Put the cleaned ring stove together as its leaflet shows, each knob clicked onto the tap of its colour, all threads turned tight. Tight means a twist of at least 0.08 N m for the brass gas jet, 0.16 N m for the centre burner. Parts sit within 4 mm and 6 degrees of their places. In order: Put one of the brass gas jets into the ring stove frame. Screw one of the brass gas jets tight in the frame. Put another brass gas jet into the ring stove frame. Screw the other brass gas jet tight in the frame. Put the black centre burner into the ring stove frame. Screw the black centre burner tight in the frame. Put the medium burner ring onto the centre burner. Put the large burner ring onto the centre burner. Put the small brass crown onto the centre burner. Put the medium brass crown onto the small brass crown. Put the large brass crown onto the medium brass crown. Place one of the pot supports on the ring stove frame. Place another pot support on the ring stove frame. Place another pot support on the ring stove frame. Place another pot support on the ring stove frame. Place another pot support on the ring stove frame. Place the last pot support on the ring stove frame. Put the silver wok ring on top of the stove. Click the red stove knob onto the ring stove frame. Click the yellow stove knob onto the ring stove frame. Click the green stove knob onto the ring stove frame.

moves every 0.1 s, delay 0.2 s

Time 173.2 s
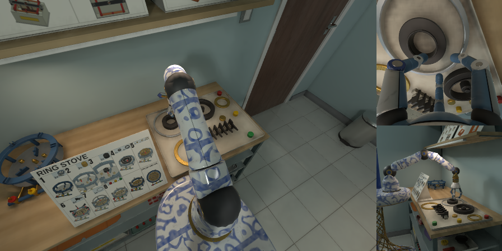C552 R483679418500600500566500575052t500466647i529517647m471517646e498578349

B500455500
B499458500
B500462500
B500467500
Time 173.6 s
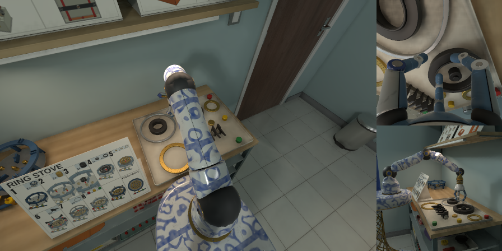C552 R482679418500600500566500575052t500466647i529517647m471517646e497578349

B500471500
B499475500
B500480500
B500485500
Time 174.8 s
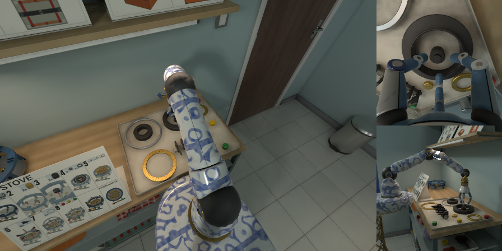C552 R483679418500600500566500575052t500466647i529517647m471517646e495578348

R501506499
R501508499
R501508500
hold
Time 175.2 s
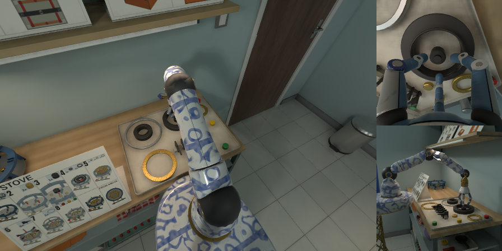C552 R483681418500600500566500575052t500466647i529517647m471517646e495579348

R500502500
hold
hold
R499506499
R499512499
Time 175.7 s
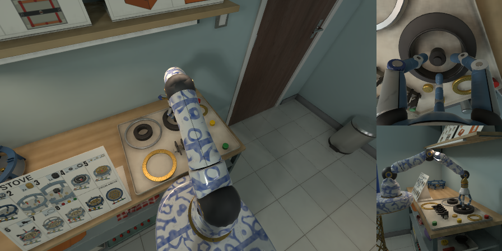C552 R483683418500600500566500575052t500466647i529517647m471517646e495579349

R499516499
R499516499
R500514499
R500510499
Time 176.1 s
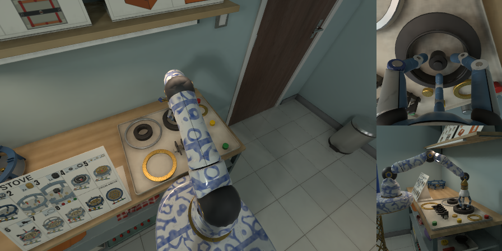C552 R482689418500600500566500575052t500466647i529517647m471517646e495583350

R500506500
R500502500
hold
hold
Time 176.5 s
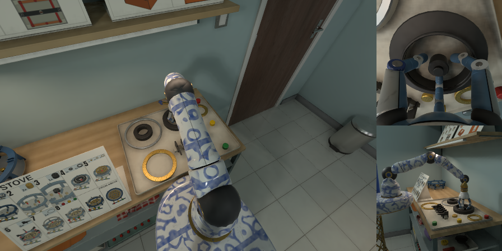C552 R482691417500600500566500575052t500466647i529517647m471517646e495585350

hold
Rt500503500i498499500m502499500
Rt500506500i496497500m504498500
hold
Rt500506500i496498500m504498500
Rt500506500i496498500m504497500
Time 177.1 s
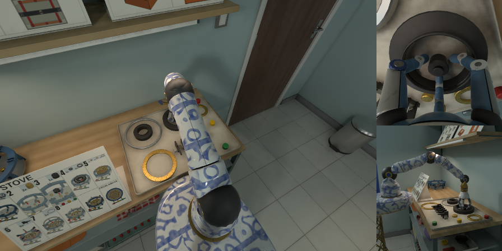C552 R482691417500600500566500575044t500470647i526515647m474516646e495584350

Rt500506500i496498500
Rt500500499i496498500m499500500
Rt500499499i496498500m499500500
Rt500505498i497498499m504497499
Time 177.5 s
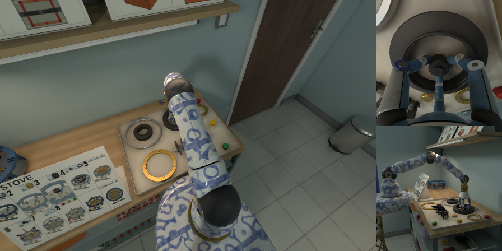C552 R482691417500600500566500575039t500473647i522513647m475515647e495584350

Rt500511497i492495496m511494496
Rt500514496i490494495m514492495
Rt500512496i489493495m512492495
hold
hold
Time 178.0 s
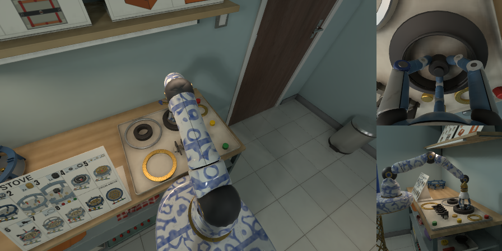C552 R482691417500600500566500575035t500475647i521513646m476515646e495584350

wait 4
R498491499500494500500
R495483497500487500500
R491480494500477500500t500511496i489492495m512490495
R488480491500470500500t500513496i487491494m513489494
R486482490500466500500t500514495i485491493m515488493
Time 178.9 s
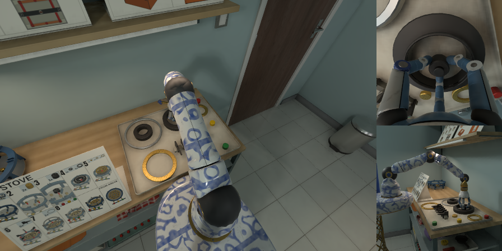C552 R481687417500600500556500583035t500475647i521513646m476515646e495580349

R486482490500466500500t500515494i485490492m516488492
R486483490499466500500
R485483490499466500500
R485484490499465500500
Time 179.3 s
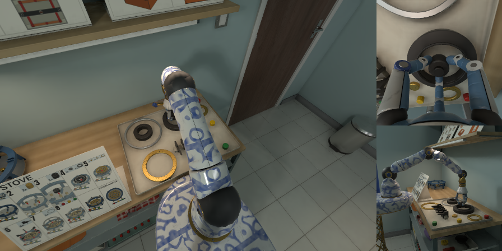C552 R475680413500600501511499599035t500475647i521512646m476514646e495574346

R485483490500465500500
R486484490500466500500
R486484490500466501500
R485484490499466500500
